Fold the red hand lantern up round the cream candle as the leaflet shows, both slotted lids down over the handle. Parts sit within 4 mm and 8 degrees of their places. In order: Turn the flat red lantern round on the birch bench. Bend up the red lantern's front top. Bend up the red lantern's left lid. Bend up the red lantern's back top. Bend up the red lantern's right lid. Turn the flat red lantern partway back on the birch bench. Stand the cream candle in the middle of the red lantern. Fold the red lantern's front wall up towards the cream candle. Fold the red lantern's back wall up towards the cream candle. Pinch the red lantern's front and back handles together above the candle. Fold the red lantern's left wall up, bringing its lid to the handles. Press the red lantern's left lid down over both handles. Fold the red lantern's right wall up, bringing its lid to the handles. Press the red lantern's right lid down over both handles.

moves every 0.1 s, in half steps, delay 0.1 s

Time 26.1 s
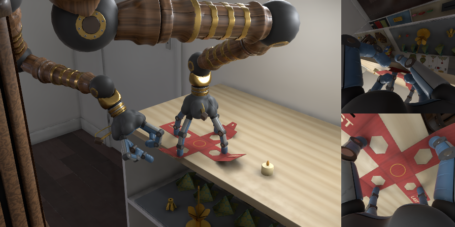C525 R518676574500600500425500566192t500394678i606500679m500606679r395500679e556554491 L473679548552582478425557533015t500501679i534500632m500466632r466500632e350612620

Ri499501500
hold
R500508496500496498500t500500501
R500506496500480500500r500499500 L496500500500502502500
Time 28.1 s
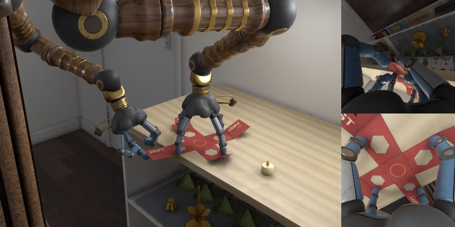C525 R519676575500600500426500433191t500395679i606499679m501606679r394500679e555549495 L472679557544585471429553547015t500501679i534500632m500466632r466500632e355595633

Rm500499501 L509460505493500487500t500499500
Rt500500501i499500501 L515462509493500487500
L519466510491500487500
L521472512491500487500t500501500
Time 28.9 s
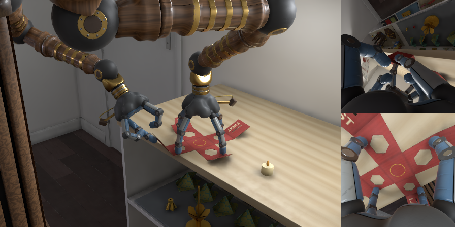C525 R519676575500600500426500433191t500395679i605499679m500606679r394500679e555548496 L478667560557574463439568541015t500500679i534500632m500466632r466500632e349589635

Ri500501501 L466536475507500511500
Rm500500499 L459536470509500513500t500500501
Rt500499499i500501500 L455530470509500513500
L462520475507500511500
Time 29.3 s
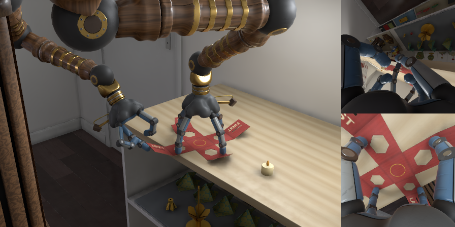C525 R519676575500600500426500433191t500395679i605499680m500606679r394500679e555548496 L470674556551580467434561544016t500501679i534500632m500466632r466500632e347595632

L472512480505500508500
Ri500501500r501500501 L485506489
hold
Rm500499501
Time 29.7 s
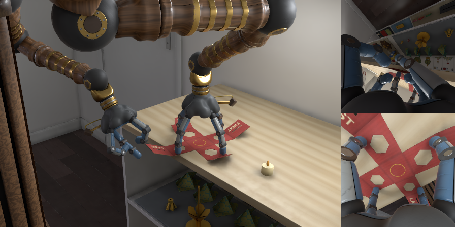C525 R519676575500600500426500433192t500394678i606500679m500606678r394500679e555549495 L464677553547582469431557545015t500500679i534500632m500466632r466500632e346596630

Ri500501500
L500496498
L492480501e496490504
L482460504e485476509
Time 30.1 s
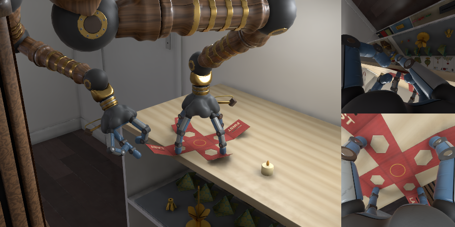C525 R519676575500600500426500433192t500394678i606500679m500606679r394500679e555549495 L464676553547583469431556545015t500500679i534500632m500466632r466500632e346595631

R500506496500508500500 L471438509e475454514
R500506496500518500500m501500501 L465424513e467440517
R500506496500534498500i499502500e496506504 L466436521500496500500e461440514
R500506498500552498500t500500501 L466458527500492500500e456450504
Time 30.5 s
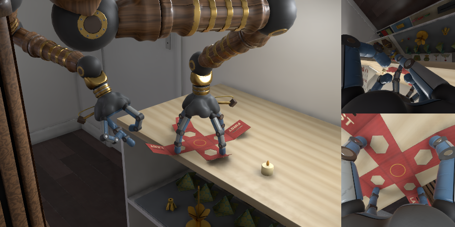C525 R519676575500600500420500440193t500394678i606499679m501606679r394502679e555549495 L458662556547583470431556545015t500500679i534500632m500466632r466500632e337584633

R502506500500560500500i499502500 L469476533500490500500e449458495
R502506500500562500500t500501501m498498500r502497500 L471488537500490500500e449464489
R502506498500564498500 L471492537498490500500
R502506498500564498500m498498500r501498500e498516500 L471490535498488498500
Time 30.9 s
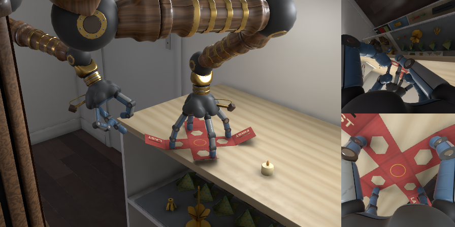C525 R519676576500600500402500479193t500393679i606500678m502607679r394501679e555551495 L451658564550583473428557540015t500500679i534500632m500466632r466500632e325576631

R502506498500562500500r501498500 L471490535500488498500
R502506498500558500500m497497501e498510502 L471492535500490500500
R502506498500544500500t500502500 L478492528500492500500
R502506498500526500500i499500501 L486494519500494500500
